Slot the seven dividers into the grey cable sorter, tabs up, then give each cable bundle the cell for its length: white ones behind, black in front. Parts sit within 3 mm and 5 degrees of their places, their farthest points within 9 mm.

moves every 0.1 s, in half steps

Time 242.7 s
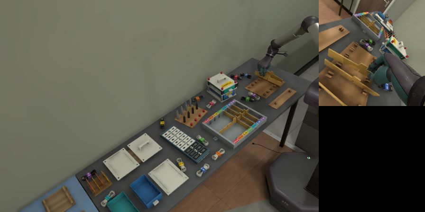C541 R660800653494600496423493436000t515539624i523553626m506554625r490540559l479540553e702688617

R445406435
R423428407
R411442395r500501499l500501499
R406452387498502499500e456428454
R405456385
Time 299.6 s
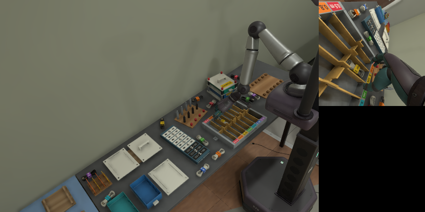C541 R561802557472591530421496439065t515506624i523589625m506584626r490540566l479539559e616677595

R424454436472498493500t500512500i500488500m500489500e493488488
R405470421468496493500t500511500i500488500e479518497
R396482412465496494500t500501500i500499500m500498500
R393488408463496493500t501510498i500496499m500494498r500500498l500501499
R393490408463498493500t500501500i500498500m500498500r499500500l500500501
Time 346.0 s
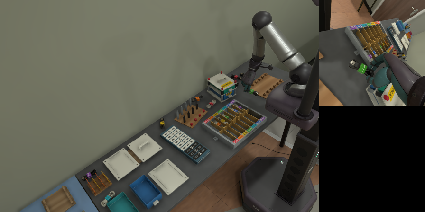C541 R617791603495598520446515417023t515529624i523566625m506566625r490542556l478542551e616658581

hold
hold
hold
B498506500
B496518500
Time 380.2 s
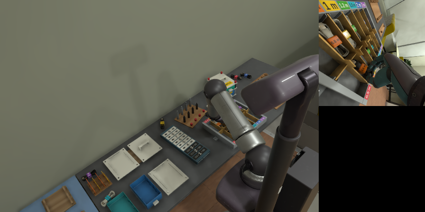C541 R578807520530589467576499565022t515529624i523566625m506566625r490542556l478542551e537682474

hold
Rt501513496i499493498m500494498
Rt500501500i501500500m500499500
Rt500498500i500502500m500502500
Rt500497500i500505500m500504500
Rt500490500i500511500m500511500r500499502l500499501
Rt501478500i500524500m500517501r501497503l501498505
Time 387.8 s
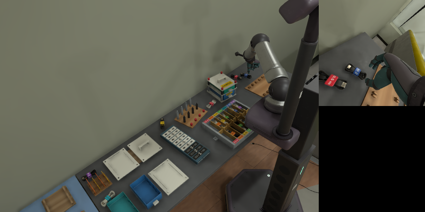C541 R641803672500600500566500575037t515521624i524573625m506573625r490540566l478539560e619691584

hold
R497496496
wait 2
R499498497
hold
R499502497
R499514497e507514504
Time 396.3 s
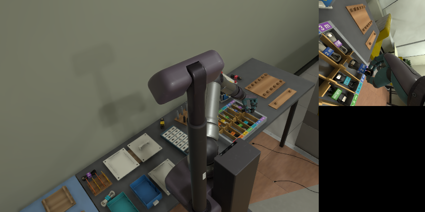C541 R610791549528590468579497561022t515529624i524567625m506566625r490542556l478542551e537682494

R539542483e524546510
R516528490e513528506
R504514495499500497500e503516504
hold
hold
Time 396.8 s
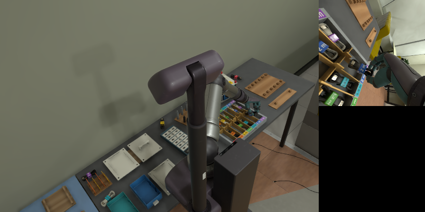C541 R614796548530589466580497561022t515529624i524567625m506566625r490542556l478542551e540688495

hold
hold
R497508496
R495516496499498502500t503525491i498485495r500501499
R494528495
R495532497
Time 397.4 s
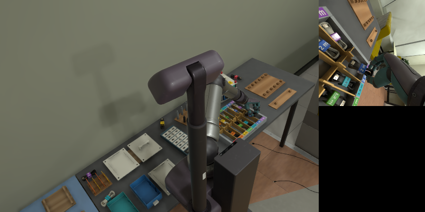C541 R613798548530589466579497561022t515529624i524566625m506566625r490543556l478542551e540689496

R497536496
R498536499
R499534497
R499528497
R499520497
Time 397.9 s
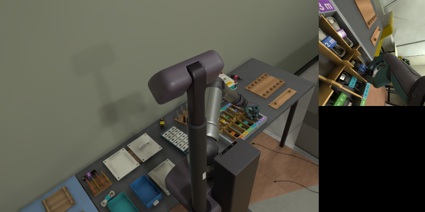C541 R613805547529589465579498561022t515529624i524566625m506566625r490543556l478542550e540695497

hold
hold
hold
Rt502519494i498489497m500491497
Rt501507498i499496499m500497499
Rt500499500i500501500m500501500
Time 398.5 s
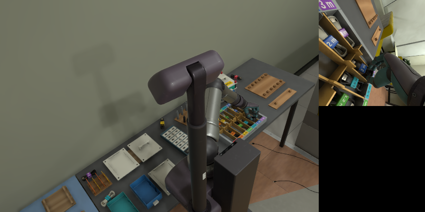C541 R613807548530589466579497561023t515529624i524566625m506566625r490543556l478542550e540696497

Rt500497500i500503500m500503500
Rt500496500i500505500m500505500
Rt500483500i500518500m500515500r500498504l500499504
Rt500472500i500527501m500527500r500499504l500499503
Rt501470500i500539496m500527501r500498507l501498506
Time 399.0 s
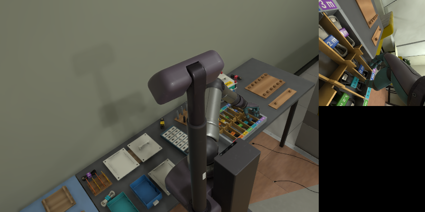C541 R613807548529589466579497561057t515512625i524584626m506583626r490542559l478541553e540696497

Rt501479499i500523498m500520500r500500504l501499503
R499496497t500501500i500502500m500493499r500499506l501499505
R501480498504500502500t499511500i500482502m500490499
R498462499507500504500t499512500i500484501m500489499
R475446510508498506500t500509499i500489500m500488500l500500501
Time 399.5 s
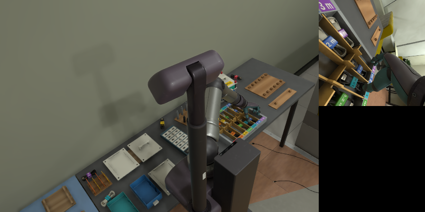C541 R613805548529590467579497561071t515504625i524591626m506589625r490540566l479539559e539694497

R445440527509494509500t500510500i500489500m500488500
R412454544511490510500t500512500i500488500m500488500
R393470555512490512500t500511500i500489500m500495500e462460497
R385484558512490512500t500508500i500495500m500496500e462474500
R390488558512490512500t500502500i500495500
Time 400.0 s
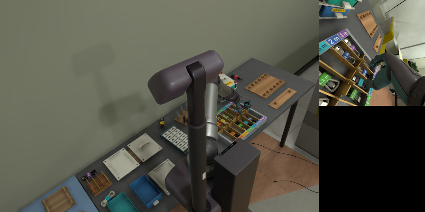C541 R597797556524594475576498565042t515519624i524576625m506575625r490540566l478539559e533685496

R409492545511490510500i500499500m500499500
R433494532t501509498i500494499m500495499r500500498l500500499
R460496518505496504500t500504500i500498500m500498500r500500499l501500500
Rt501511498i500494499m500495499r500500498l501500498
Rt500496501i500501501m500503501r500500501l500500501
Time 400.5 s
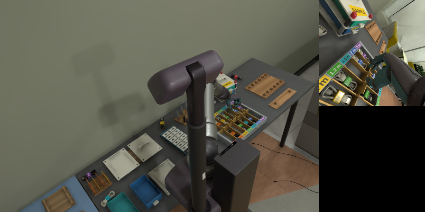C541 R584797563521596480573498568031t515525624i524571625m506570625r490540565l479539559e528683496

Ri500502500l500500501
hold
Rm500501500
hold
B500496500
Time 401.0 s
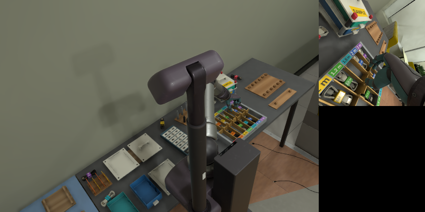C541 R584796563521596480573498568037t515521625i524573625m506573625r490540566l479539560e528683496

B500489500
B500481500
B500473500
B500465500
B499457500
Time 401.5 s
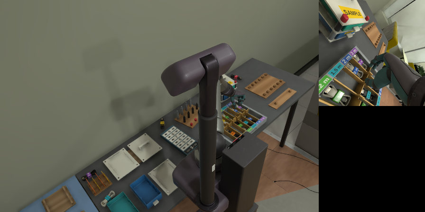C541 R594796572521596480573498568038t515521625i524573625m506573625r490540566l479539560e537683503

B499451500
B499446500
B500441500
B500437500
B500435500
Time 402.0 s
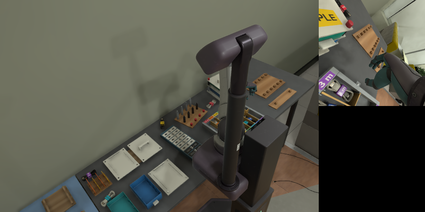C541 R619796591521596480573498568038t515521625i524573625m506573625r490540566l479539560e561683522

B499433500
R499498497 B499432500
B499432500
B500434500
B500436500
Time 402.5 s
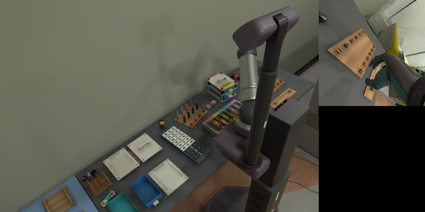C541 R648797614521596480573498568038t515521625i524573625m506573625r490540566l479539560e589683545

B500439499
B499443499
B499448500
B500454500
B500461500
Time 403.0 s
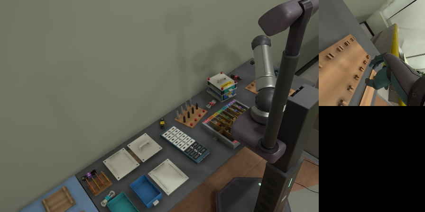C541 R670797632521596480573498568038t515521625i524573625m506573625r490540566l479539560e613683563

B500469500
B500476500
B500484500
B500492500
hold
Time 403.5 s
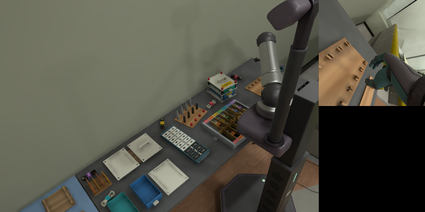C541 R678797638521596480573498568038t515521625i524573625m506573625r490540566l479539560e621683571

hold
hold
hold
hold
hold
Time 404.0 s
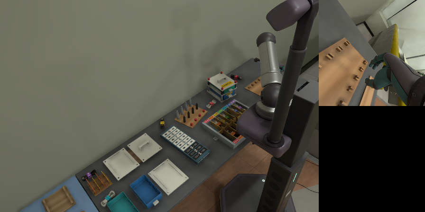C541 R677797638521596480573498568038t515521625i524573625m506573625r490540566l479539560e622683571

hold
R481498506502498501500
R460498518505496504500
R428500538507492508500
R400500554510490512500
R382500565512488512500
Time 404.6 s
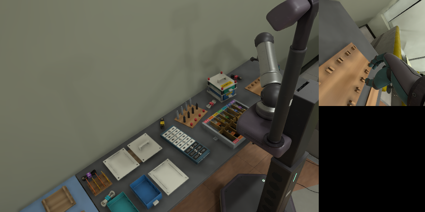C541 R669797643518597484571499571038t515521625i524573625m506573625r490540566l479539560e619684571

R371500568513488515500
R368500569513488515500e470516507
R367498571513488515500
R367500571512488517500
R370502570512486517500
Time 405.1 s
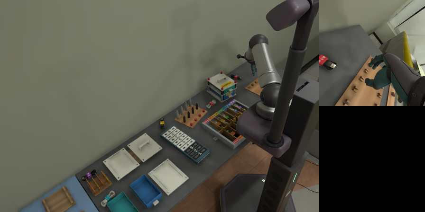C541 R643797658509599493565499576038t515521625i524573625m506573625r490540566l479539560e612687573

R375506568512488517500
R385514562511488514500
R414522545510492512500
R447528527
R474522512
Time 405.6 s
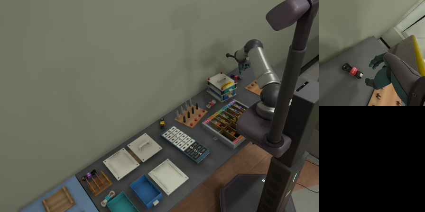C541 R622801669501600499559500580038t515521625i524573625m506573625r490540566l479539560e607695575

R489512504
hold
hold
hold
R499514497
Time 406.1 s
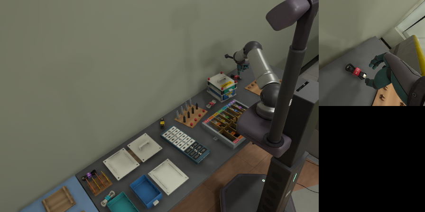C541 R621803670500600500559500581038t515521625i524573625m506573625r490540566l479539560e607697575

R496530498500502500500
R496550498
R496560498
R497556496
R499546497
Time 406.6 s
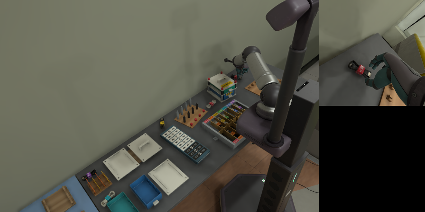C541 R620812670500600500560500580038t515521625i524573625m506573625r490540566l479539560e606705576

R499528497
hold
hold
hold
hold
Rt500512500i500489500m500488500
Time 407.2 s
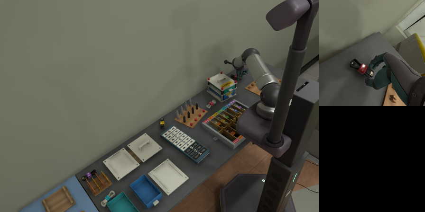C541 R620815670500600500560500580038t515521625i524573625m506573625r490540566l479539560e606709576

hold
Rt500506500i500490500m500494500
Rt500506498i500498499m500497498
Rt501518495i499495498m500493497r500500498l500500498
Rt503528490i498490496m499488495r500500497l501500497
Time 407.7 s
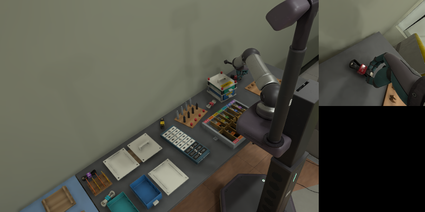C541 R620815670500600500560500580024t515527625i524566625m506566626r490540566l479539559e606709576

R501488498t503530489i498487496m499486494
R501468498i498486496m499485494r500500497l501501497
R501436498r500500497e511446496
R500404496l500500498
R510392476498502499500r500500497l500500498
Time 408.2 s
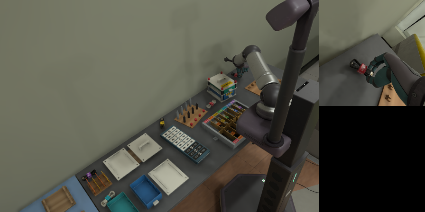C541 R620808670500600500560500580022t515529624i524566625m506566626r490540561l479540555e607702576

R525398443495506493500
R545420408490510488500i498485495r500501497l500501498
R557448383487512485500
R564468369486514482500
R569480362486514482500r500501498l500501498
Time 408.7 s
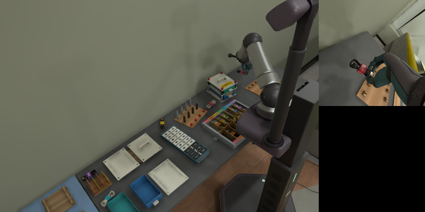C541 R629794654507600494564500577022t515529624i524566625m506566625r490541558l478541552e603680570

R567484362486514482500e461440470
R570486361485514481500e465448472
R568486364485514481500r499502499e467456473
R566486370485512481500e468466475
R555488387487512485500
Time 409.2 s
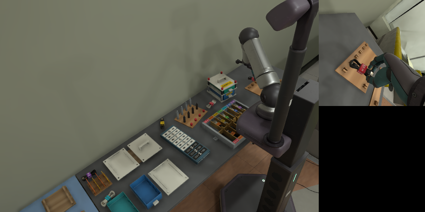C541 R642791627518597484571498571022t515529624i524566625m506566625r490543556l478541551e595670564

R543492412490508488500
R528494442493506492500
R516496468
hold
R504498493
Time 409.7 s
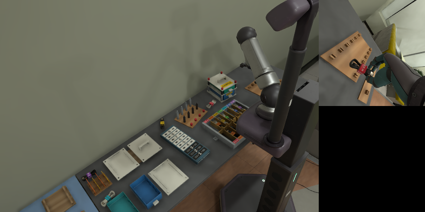C541 R648790616523595479574497568022t515529624i524566625m506566625r489543556l478541551e592668562

hold
hold
hold
B500502500
B500508500
B500517500
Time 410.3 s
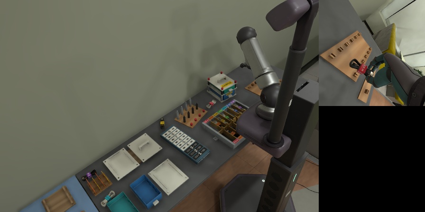C541 R648790615523595478574498568022t515529624i524566625m506566625r489543556l478541551e591668561

B500527500
B500535500
B500543500
B500549500
B500555501
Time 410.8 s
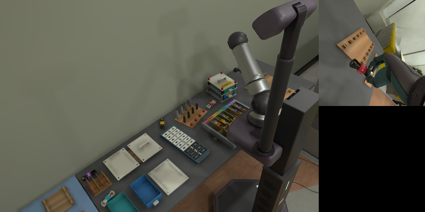C541 R632790602523595478574498568022t515529624i524566625m506566625r489543556l478541551e575668549

B500560501
B500565500
B500568500
B500569500
B500570501
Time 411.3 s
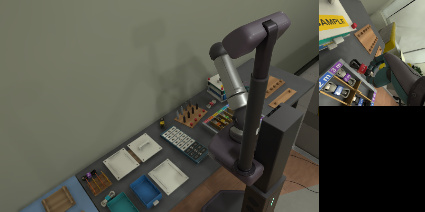C541 R604790580523595479574498568022t515529624i524566625m506566625r489543556l478541551e548668527

B500570500
B500568500
B500565500
B500561501
B500557501
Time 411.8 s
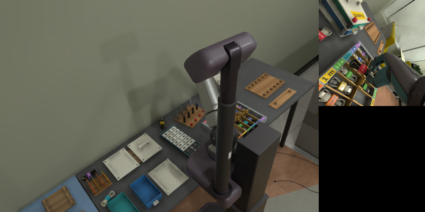C541 R576790557523595479573497568022t515529624i524566625m506566625r489543556l478541551e520668504

B500551500
B500544500
Rt501528489 B500536500
B500528500
B500520500
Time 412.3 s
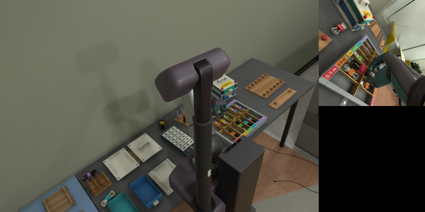C541 R558789543523595479573497568022t514529624i524566625m506566626r489543556l478541551e502668490

B500511500
hold
hold
hold
hold
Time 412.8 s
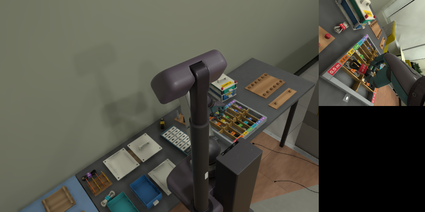C541 R557790542523595479573498568022t514529624i524566625m506566626r489543556l478541551e500668488

Rt504528490
hold
hold
R508498484498502499500
R515496465497504496500
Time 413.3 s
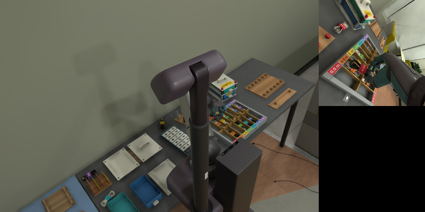C541 R557790541523595478574498568022t515528624i524566625m506566626r489543556l478541551e500668488

R529492436493506492500
R541488411490508488500
R551488391488512488500
R553494386486512487500e477498493
R549514395487512489500e476520504
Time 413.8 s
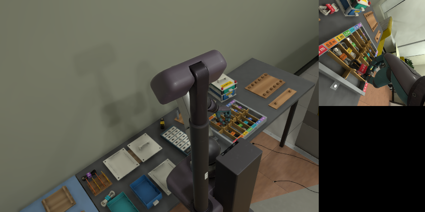C541 R564788525528592471577497563022t515528624i524566625m506566626r489543556l478541551e496667486

R540534413489508490500e474542516
R527544440
R514542467495504496500
R506528483
hold
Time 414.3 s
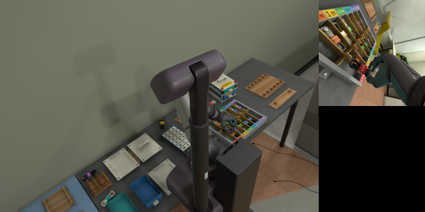C541 R570795513530589465580496560022t515528624i524566625m506566626r489543556l478541551e492674489

R502504496500500500500
hold
R501500498
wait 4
R502500501
hold
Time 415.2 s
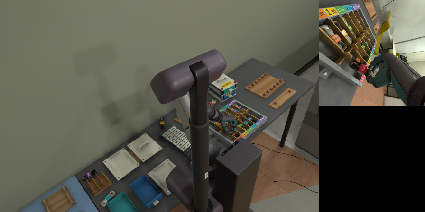C541 R570796513530589465580496560022t515528624i524566625m506566626r489543556l478541551e492675489

hold
hold
hold
R501504498500496500500
R498512499497494501500
R498522499496492500500
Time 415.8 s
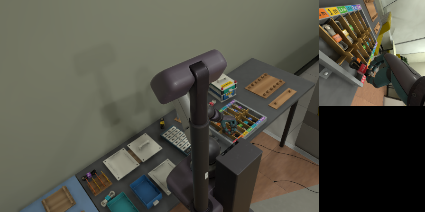C541 R570797513531588465578497562022t515528624i524566625m506566626r489543556l478541551e491676490

R498528499495492502500
R498536499
R498540499
R500542500500498500500
R501536498
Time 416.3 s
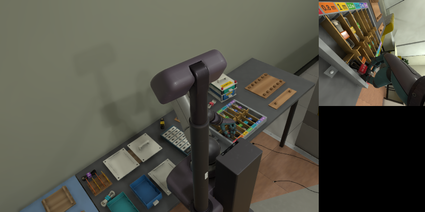C541 R570804513532588464576499564022t515528624i524566625m506566626r489543556l478541551e490683492

R501526498
hold
hold
hold
hold
Rt502515496i499492498m500492497
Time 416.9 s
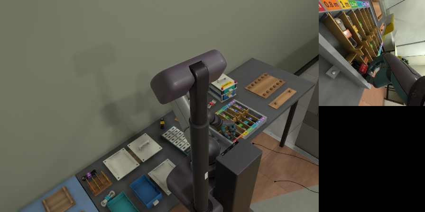C541 R570806514532588465576498565022t515528624i523566625m506566626r489543556l478541551e488687493

Rt500501500i501500500m500499500
Rt500498500i500502500m500502500
Rt500497500i500505500m500505500
Rt500490499i500511500m500510499r500499502l500499501
Rt501478499i500524500m500516500r501496504l501498505
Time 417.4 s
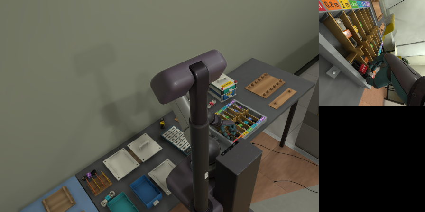C541 R569807514532588465576498565032t515523625i523569625m506571625r490543556l478541551e488687493

R502500496t501472500i501536499m500529500r500499505l500499504
Rt501475500i500527499m500525501r500499503l501498504
Rt500486499i500512499m500521499r500501504l501499504
R501490498502500501500t500509499i500486500m501490499r500499506l501499505
R501470498505500504500t500512500i500485501m501490499
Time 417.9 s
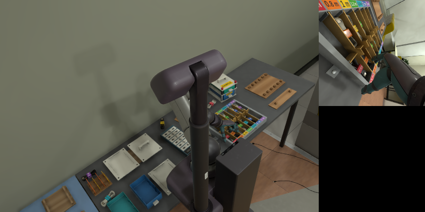C541 R570807513532588465576499565089t515496625i524599625m506600626r490541563l479538558e488687493

R485452495506496505500t500511500i500488500m500489500
R453444486506488505500t499511500i500488500m500488500
R416450477506478505500t499512500i500488500m500488500
R383468470505470507500t500511500i500488500m500488500
R365482466505466507500t500509500i500495500m500495500
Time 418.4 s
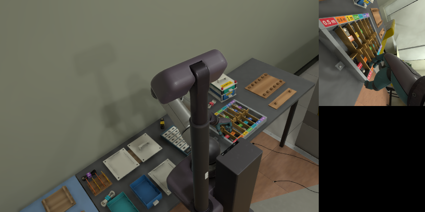C541 R559798511531590471570499571048t515515625i524578625m506579626r490540566l479539560e473683484

R357492464505464507500t500502500i500496500m500495500
R356496463507464508500t500502500e344562346
R356498463506464510500t501504499i500496500m500496499r500500499l500501499e369548340
R356498461505462509500t500502500i500499500m500499500r500500499e395536337
R356498461505462509500t500507499i499496499m500496499e417522337
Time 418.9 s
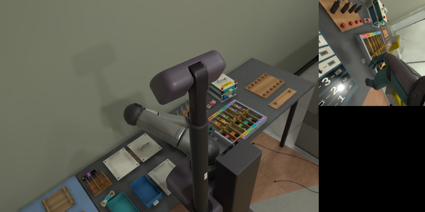C541 R531797505532593483550499586037t515521624i524572625m506573625r490540566l478539559e443693455

R356500457505462509500t500499500i500501500m500501500r500500501e436514335
R358500453504462511500m500501500r500500501e451508336
R360500450502460510500
R361500448502460510500
R362500446501460512500
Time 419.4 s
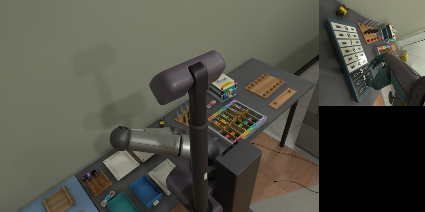C541 R502797497530595493526498597038t515521624i524573625m506573625r490540566l478539559e433695423

R362500446501460512500e504486360
R364500445501460512500e513484368
R363500442499460511500e520484376
R364500441499460511500e526482383
R366500437499460511500e530482392
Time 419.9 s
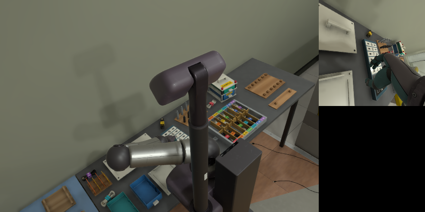C541 R475797486524597501499499600038t515520624i524573625m506573625r490540566l478539559e435692397

R368500433499458511500e534486399
R371500431497458512500e535488406
R372500429497458512500e536488417
R371500426497458512500e536488426
R374500425497458512500e534490434
